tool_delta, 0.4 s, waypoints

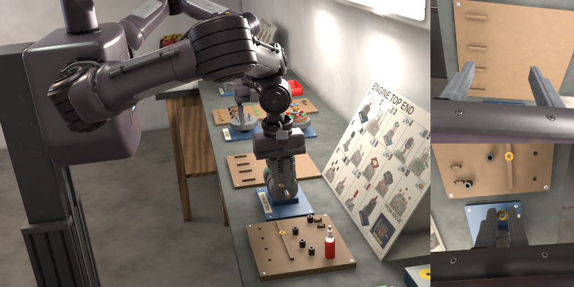R 98 522 1012, 0 100 0, -100 0 -9, 13. L 69 501 1372, 0 100 0, 100 0 9, 69. Base. Camera 630, -4 38 93, 99 11 0

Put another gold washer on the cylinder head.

R456477418500500499497 L500500500500500500500 B500500500
